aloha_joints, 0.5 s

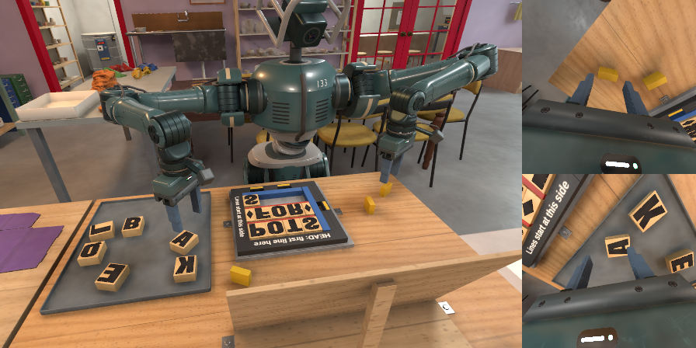R joints 105 65 -99 102 -82 93 -21, 444 -336 79, 0 1 -100, 85 -53 -1, 62. L joints 126 56 -120 132 -75 78 -76, 328 208 69, 0 0 -100, 57 -82 0, 52. Torso joints 317. Base. Camera 978 -230 482, -86 10 -50, 13 99 -2
[2.195, 0.983, -2.089, 2.311, -1.308, 1.367, -1.320, 0.47, 1.840, 1.136, -1.736, 1.789, -1.434, 1.622, -0.370, 0.56, 0.317, 0.000, 0.000, 0.000]

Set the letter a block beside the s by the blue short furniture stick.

[2.194, 0.982, -2.089, 2.311, -1.308, 1.367, -1.320, 0.47, 1.809, 1.141, -1.748, 1.735, -1.466, 1.591, -0.370, 0.56, 0.317, 0.000, 0.000, 0.000]
